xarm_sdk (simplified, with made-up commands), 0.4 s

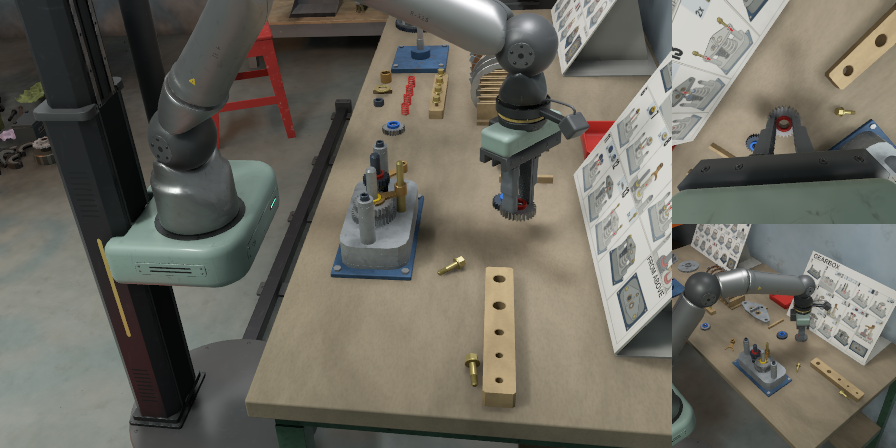R 593 -152 73, 0 0 -100, -67 -75 0, 23. Camera 550 -1071 638, -20 81 -55, 98 18 -9
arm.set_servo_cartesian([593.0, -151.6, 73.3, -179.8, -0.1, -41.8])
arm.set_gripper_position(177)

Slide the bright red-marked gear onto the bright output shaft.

arm.set_servo_cartesian([515.5, -158.0, 124.6, -179.9, 0.1, -41.8])
arm.set_gripper_position(0)
